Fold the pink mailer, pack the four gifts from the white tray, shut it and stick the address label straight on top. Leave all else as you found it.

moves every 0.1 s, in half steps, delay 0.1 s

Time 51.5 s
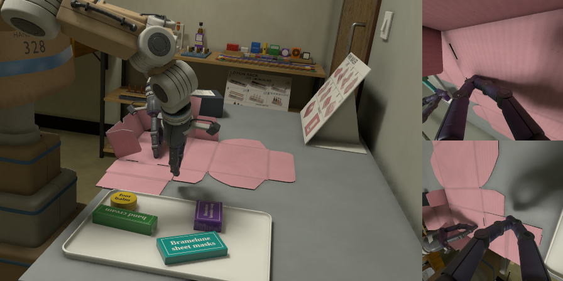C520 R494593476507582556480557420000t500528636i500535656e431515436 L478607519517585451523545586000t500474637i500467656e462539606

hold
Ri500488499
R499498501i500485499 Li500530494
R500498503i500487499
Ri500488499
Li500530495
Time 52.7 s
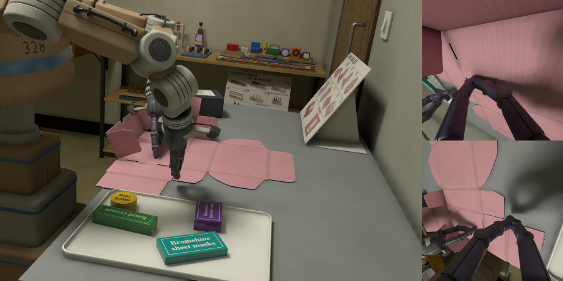C520 R495597477507582556480557420000t500527637i500534656e433519438 L478607519517585451523545586000t500474636i500466656e462539606

R502512528500500497500t500506495 Li500532495
R500504535t500505495i500488500 Lt500494495i500530495
R499504528i500485500
Rt500505494i500483499 Li500531494
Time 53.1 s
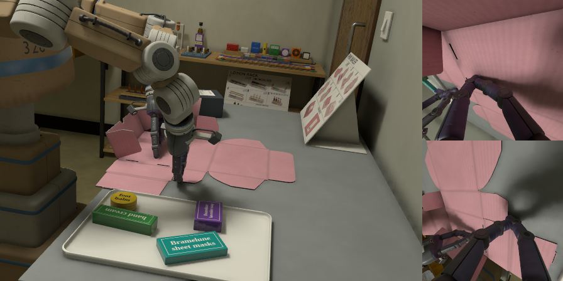C520 R496599482508583556480556420000t500527636i500534656e434519440 L478607519517585451523545586000t500474637i500467657e462539606

R497506511t500505495i500479498 Lt500493494i500529494
Ri500477498 Lt500494496i500530494
R497504511i500475497 Lt500493494i500529495
R497498511i500473496
R497488511t500506495i500470495
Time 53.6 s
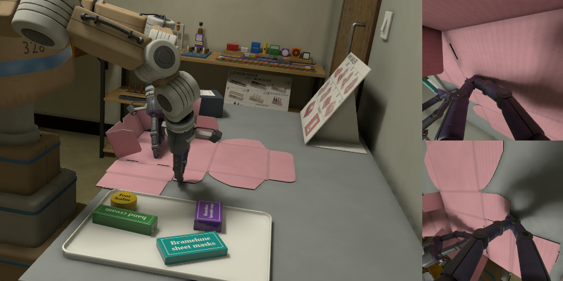C520 R496599482508583555480556419000t500526636i500533656e434519440 L478607518517585451523545586000t500474637i500467656e462539606

R497478514i500468494 Lt500494494i500530496
R498468515i500467493
R498462521i500468494
R498460524i500469494 Li500529495
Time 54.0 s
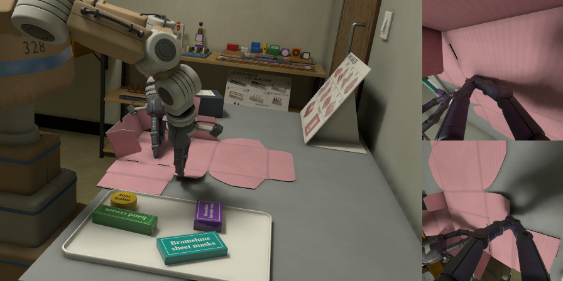C520 R497594483508583555480556419000t500526637i500533656e434516440 L478607519517585451524545586000t500475637i500467657e462539607

R497462530i500470495 Li500529495
R499468528 Lt500493494i500530494
R495476510 Lt500494495i500529495
R494488481503504503500
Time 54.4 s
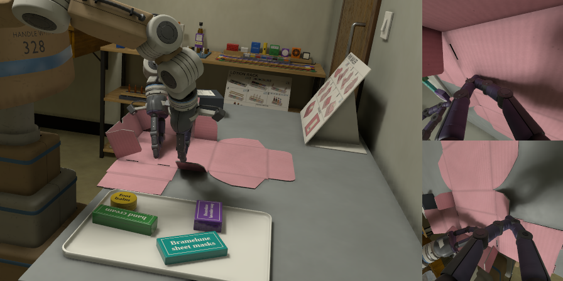C520 R497588486508583556481556419000t500525637i500531656e433512441 L478607519517585451524545586000t500475637i500468656e462539606

R502504458501534516500t500507493i500482499 Lt500492494
R509518451502566528500t500507493i500489500 Lt500490492i500531494
R516538458500584535500i500491500 Lt500493494i500530495
R518550467500588535500 Li500529495
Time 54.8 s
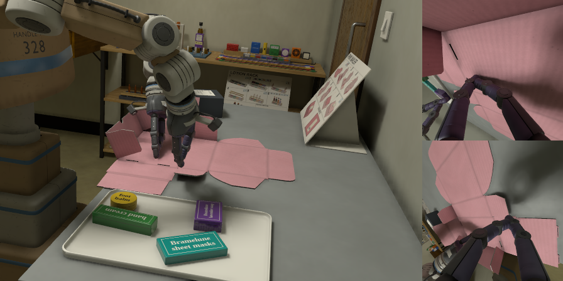C520 R499592477515584552443550435000t500525637i500533657e432515436 L478607519517585451523545586000t500474637i500467656e462539606

R519550480500588533500i500490499 Li500529496
R518542487502592531500i500489499 Lt500494493i500531495
R510524496509592530500t500508493i500490499 Li500530496
R506510503517588530500t500506495i500488499 Lt500493494i500531495
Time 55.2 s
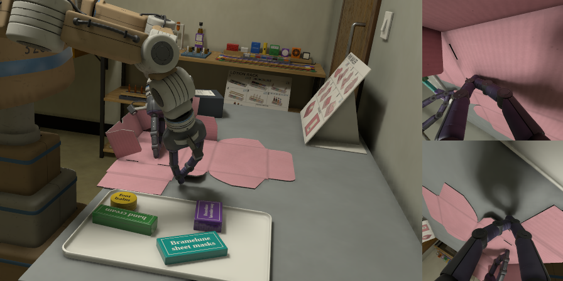C520 R503601474525588541406533487000t500525636i500533657e432523435 L478607519517585451524545586000t500475636i500467657e462539606

R504490513525554521500t500507495i500489499 Li500529495
R505474526528518507500t500506495 Li500530495
R503460533528498498500t500507494i500487498 Lt500492493i500529495
R501456537527492497500i500489499 Lt500490491i500530494
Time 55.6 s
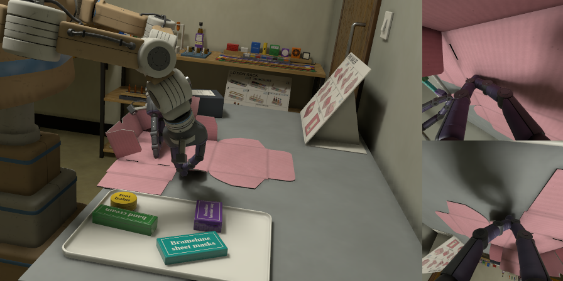C520 R504597478527581551404524513000t500526637i500533656e430526433 L478607519517585451524545586000t500475637i500467657e462539606

R505458550519494496500t500507495i500489499 Lt500493495
R507464564 Lt500493495i500529494
R507476575496500501500t500506495 Lt500493494i500530494
R505492577489504502500t500506494 Lt500493494i500529495
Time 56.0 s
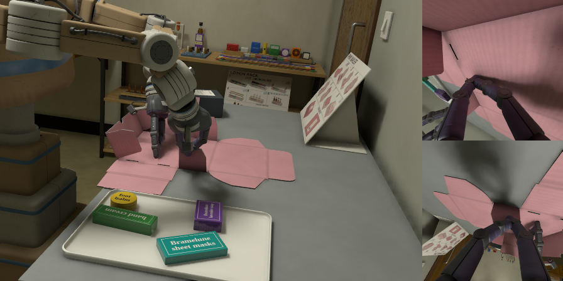C520 R506590490527577557404524512000t500527636i500534656e433524437 L478607519517585451524545586000t500474637i500467656e462539606

R507512575486504502500i500488500 Lt500494494
R506526565487504501500
R504538554492502500500i500488500 Li500530496
R501542537 Lt500494494
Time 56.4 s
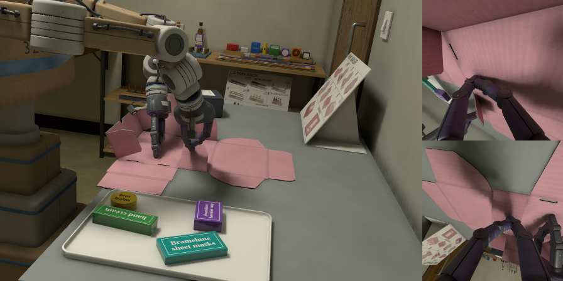C520 R507595503527582550404524513000t500526636i500534656e438525448 L478607519517585451524545586000t500474636i500467656e462539606

R501538521i500487499 Li500530496
R500528511i500488499
R498516504t500506495 Li500530495
R499512501501504501500i500486499
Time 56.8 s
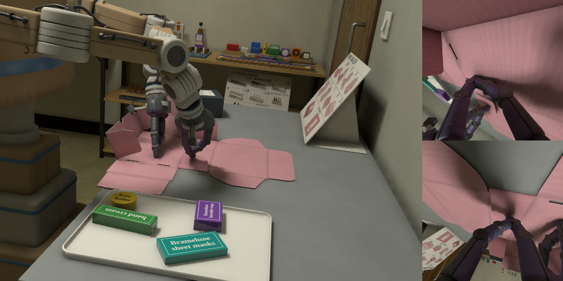C520 R507599506527582550404524512000t500526636i500533656e438528451 L478607519517585451523545586000t500475637i500467657e462539606

R498488483507526513500i500484499 Lt500492494
R493464457513548526500t500506494i500482499 Lt500494495i500530494
R487452424521568538500i500485499 Lt500493495i500529494
R480462404525576545500i500488499 Li500531494
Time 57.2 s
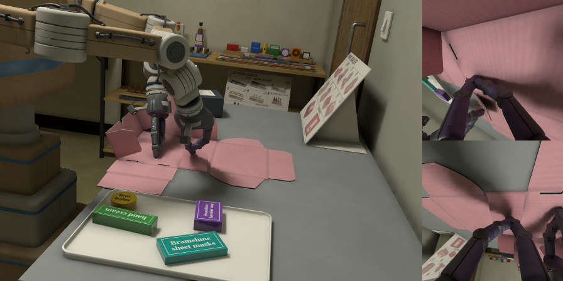C520 R506594498527582550409505541000t500526637i500533656e436527444 L478607519517585451524545586000t500474637i500467656e462539606

R477478401530576554500t500507494i500489499 Li500530494
R478488417535572558500
R481492441536570562500i500489499 Lt500494494i500529495
R482488465536568565500t500506495i500487498
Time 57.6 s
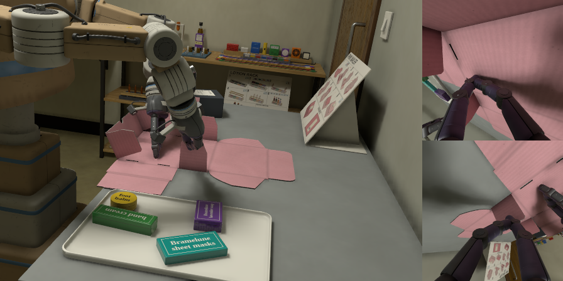C520 R502591481522580555449461577000t500526636i500533656e433528437 L478607519517585451523545586000t500474637i500467656e462539606

R484484485534566566500i500488499e517482533 Lt500494494
R486482497533566565500t500505496i500489499e512484525 Li500530496
R487482501531566566500e508490520 Lt500494494
R486484505533566568500e508500514
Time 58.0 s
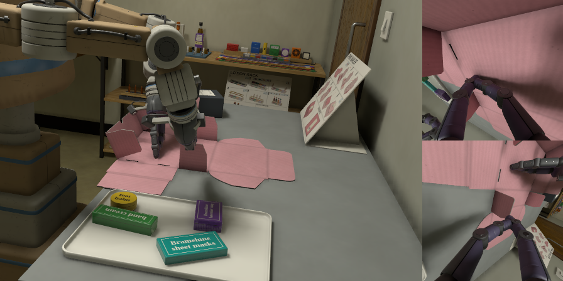C520 R500588479515574566513432573000t500526637i500533656e435526441 L478607519517585451524545586000t500474637i500467656e462539606

R488486514533564568500t500505495e505508512 Li500529495
R489488521531564569500i500489500e504512504 Lt500493494
R493492534530562573500e508514520 Li500530495
R497492547531560575500e514518542 Lt500492494i500529495
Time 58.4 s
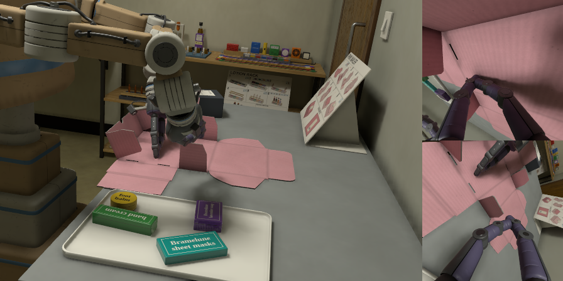C520 R499586483513564576572441538000t500526636i500534656e436527443 L478607519517585451524545586000t500475637i500468656e462539606

R501494554530558573500i500487499 Lt500494495
R499494555528558575500i500488499 Lt500492494i500531494
R499494555530560576500i500487499 Lt500493494i500529494
R498496551528554569500i500489499e510514543 Lt500494495i500530494
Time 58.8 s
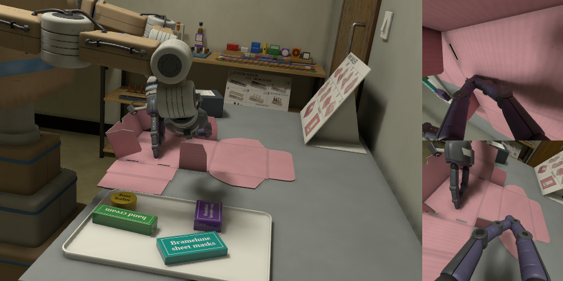C520 R500585494515554583599486492000t500526636i500533656e439531454 L478607519517585451524545586000t500474637i500467656e462539606

R494498532519534545500t500506496e508508520 Lt500493494i500529495
R495496513508514520500
R496496501
Rt500506495i500489499 Lt500494494
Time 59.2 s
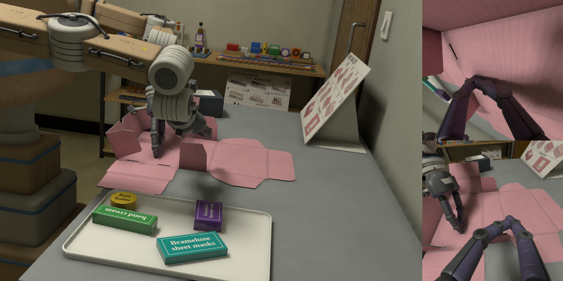C520 R500584498516550585597508477000t500526637i500534656e440532457 L478607519517585451523545586000t500474637i500467656e462539606

Rt500505495 Li500530496
hold
Ri500489500
R496496498t500505495i500489500 Li500531495
Li500530495
Li500529495
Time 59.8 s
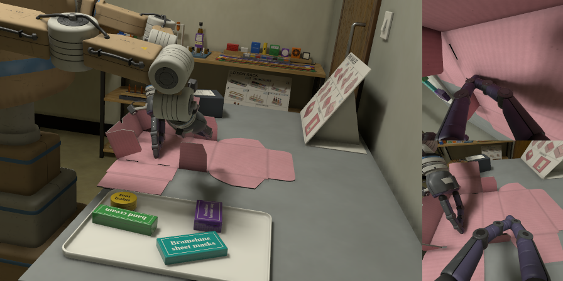C520 R500584498516550585597507477000t500526636i500534656e440532457 L478607519517585451524545586000t500475637i500467657e462539606

Ri500487499 Li500530494
Ri500489499 Lt500492494i500529495
Rt500505496i500488499 Lt500494495
Rt500501499i500492499 Lt500492494i500530494
Rt500479512i500507500 Lt500494496i500529494
Rt500446520i500529497 Lt500493494i500529495
Rt500416513i500544490 Lt500495495
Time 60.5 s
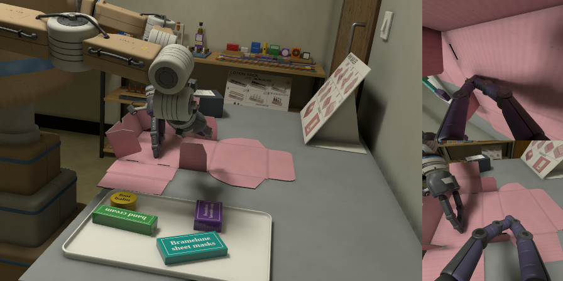C520 R500584498516550585597507477003t500516643i500535656e440532457 L478607519517585451524545586000t500474637i500467656e462539606

Rt500420499i500539489
Rt500450492i500522492 Li500530496
Rt500475491i500510495 Lt500495495
Rt500491496i500504498
